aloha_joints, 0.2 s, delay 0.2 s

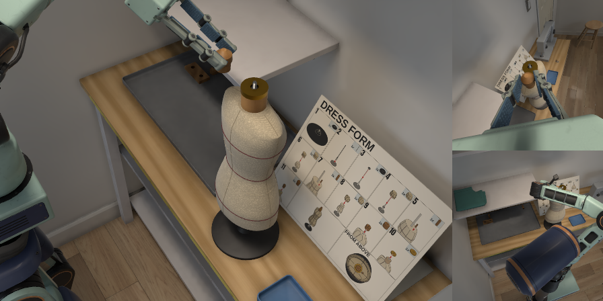R joints 87 36 117 120 96 -91 103, 464 -173 534, 42 -68 -60, -85 -53 0, 31. Torso joints 442. Base. Camera 22 -837 1168, 38 54 -75, 83 -56 1
[1.526, 0.633, 2.037, 2.099, 1.668, -1.585, 1.806, 0.23, 0.442, 0.000, 0.000, 0.000]

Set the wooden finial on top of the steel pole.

[1.572, 0.661, 2.060, 2.094, 1.631, -1.579, 1.757, 0.00, 0.442, 0.000, 0.000, 0.000]
